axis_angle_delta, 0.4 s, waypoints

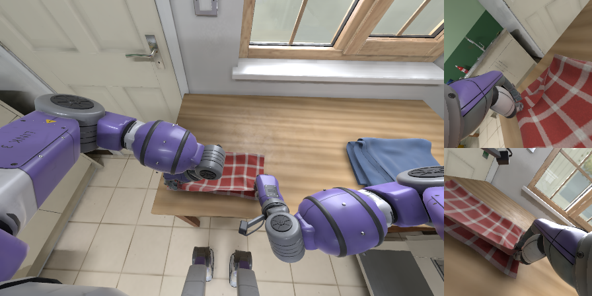R 300 -113 836, 24 -1 -97, 97 -2 24, 0, tips 12 43 124, 21 49 125, 2 49 126, -12 47 122. L 309 163 837, -15 13 -98, -23 -97 -9, 0, tips 17 -45 122, 21 -58 125, 4 -58 125, -12 -53 122. Base. Head 3 57. Camera 132 4 1354, 54 3 -84, 5 -100 0

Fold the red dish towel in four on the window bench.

right position: 0.0 0.0 -0.3; rotation: -0.02 -0.69 -0.72 0.3; thumb: 0.6 2.9 -1.4; index: -0.3 -1.8 -0.8; middle: 0.3 -1.1 -0.6; ring: 0.0 0.1 0.0
left position: 0.1 0.2 -0.3; rotation: 0.02 -0.55 -0.83 0.9; thumb: 0.2 -2.0 -1.0; index: -0.1 1.7 -0.7; middle: 0.1 0.8 -0.4; ring: 0.0 0.0 0.0
base: 0.0 0.0 0.0
